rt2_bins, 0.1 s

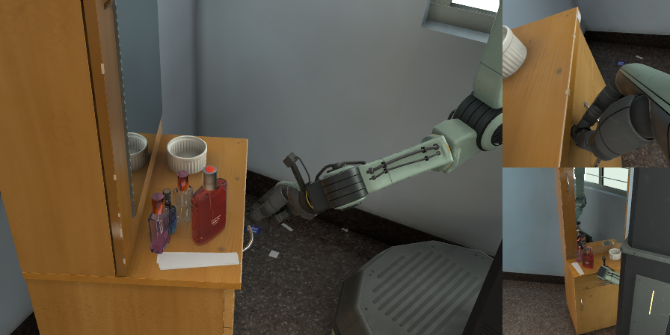R 362 394 84, 46 65 -60, 55 -74 -38, 0, tips 18 47 148, 22 65 150, 8 54 75, -13 51 67. Camera -312 1089 967, 55 -57 -61, -69 -72 5

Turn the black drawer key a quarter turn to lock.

0 128 128 128 138 137 128 255 128 128 128 128 128 128 128 128 128 128 128 128
